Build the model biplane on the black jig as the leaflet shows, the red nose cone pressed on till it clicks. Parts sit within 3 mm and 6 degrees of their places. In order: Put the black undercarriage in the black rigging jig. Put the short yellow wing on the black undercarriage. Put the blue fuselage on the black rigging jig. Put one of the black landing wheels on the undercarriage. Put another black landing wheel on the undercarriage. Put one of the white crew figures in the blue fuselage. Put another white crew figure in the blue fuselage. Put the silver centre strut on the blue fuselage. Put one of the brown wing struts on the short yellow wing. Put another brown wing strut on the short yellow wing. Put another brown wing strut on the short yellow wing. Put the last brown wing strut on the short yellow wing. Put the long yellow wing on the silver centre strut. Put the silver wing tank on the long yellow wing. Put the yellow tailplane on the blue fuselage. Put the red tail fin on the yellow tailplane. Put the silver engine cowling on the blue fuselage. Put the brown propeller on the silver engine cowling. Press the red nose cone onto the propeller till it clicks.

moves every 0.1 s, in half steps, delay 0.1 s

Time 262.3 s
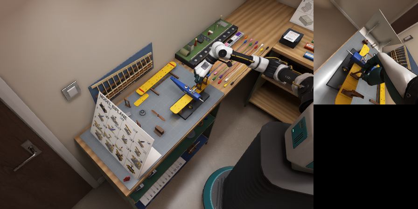C555 R551763473485599505430493429002t515538624i523554625m506554625r490543556l478542551e646725458

Rt500499500i500501500m500501500
Rt500497500i500503500m500503500
Rt500496500i500505500m500505500
hold
Rt500499500i500504500m500504500r500498502l500499502
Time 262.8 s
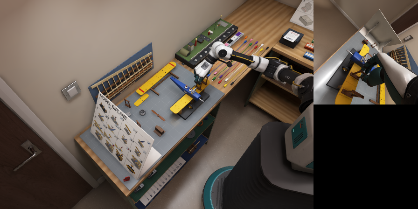C555 R551763473485599505430493429010t515533624i524558625m506559625r490543556l478542551e646725458

Rr500499504l500499503
Rt501500500r500497504l501497504
R502488498t500499500r500499506l501499505
R502476498r500499503
R500466498r500500502l501500503
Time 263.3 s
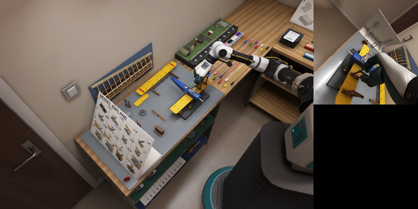C555 R551761473485599505429493429013t515533624i523561625m506561625r490540562l479539557e646724459

R499464496r500500502l500500502
R499474496l500500502
Rr500500502
Rr500500502
hold
hold
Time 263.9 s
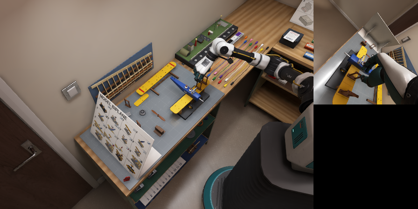C555 R551756473485599505430493429013t515532624i523561625m506561625r490540566l478539559e646722460

R499490506500502500500t500496500i500504500m500504500
R499484516500504500500
R498478533502508500500
R497480547502512502500
R496486564504516501500
R493496572504518501500
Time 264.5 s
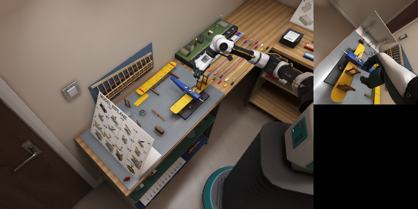C555 R550753481485599507425493434021t515529624i523565625m506565625r490540566l479539559e643720461

R494506566504516499500
R494514556504514499500
R497516539504510499500
R498516525504508501500
R500508510
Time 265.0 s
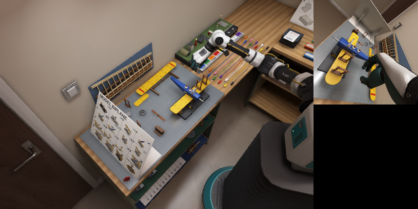C555 R549756495487599511418495443021t515529624i523565625m506565625r490540566l478539559e637722460

hold
R502496498
hold
hold
B502499503
B508497514
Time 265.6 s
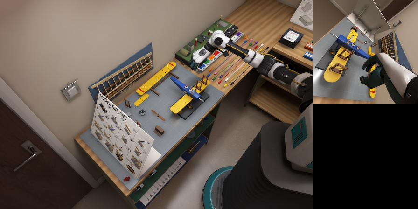C555 R548757496486598512417495444021t515529624i523565625m506565625r490540566l479539559e636722460

B518495529
B527493543
B535491556
B541489566
B546489574
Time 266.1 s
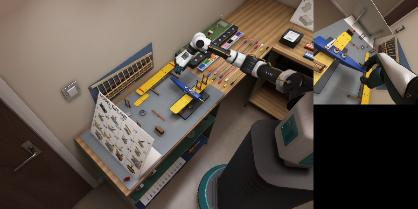C555 R511757486484598509428495431021t515529624i523565625m506565625r490540566l478539559e603722464

B548489577
B546489575
B544489571
B540490565
R506494497500500500500 B533492554
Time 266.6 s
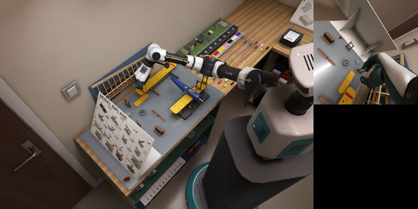C555 R456757457483598505448496415021t515529624i523565625m506565625r490540566l478539559e552722461

B525493541
B517495527
B507498512
hold
hold
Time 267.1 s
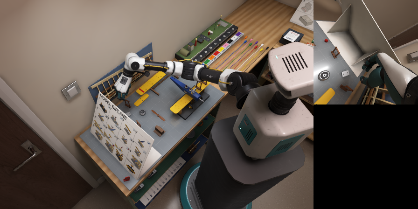C555 R440757445483598504456496410021t515529624i523565625m506565625r490540566l478539559e536722457

hold
R498500498
hold
hold
hold
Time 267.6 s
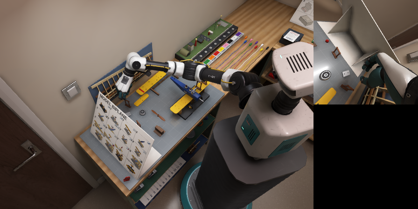C555 R440757445482598504456495411021t515529624i523565625m506565625r490540566l478539559e535722456

hold
hold
hold
hold
hold
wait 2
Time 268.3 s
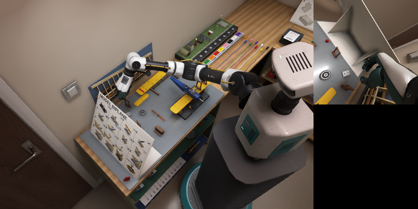C555 R440757445482598504456495411021t515529624i523565625m506565625r490540566l478539559e535722456

R501506504500502500500
R498518513502504498500
R494534523501508496500
R492546532501510496500
R490556536503512495500
R492558536503512495500
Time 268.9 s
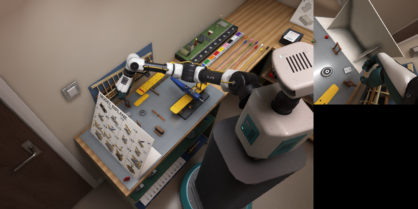C555 R439765451485599505451497413021t515529624i523565625m506565625r490540566l478539559e532724452

R495550527504510497500
R497540519502508498500
R500524510
R502512502
hold
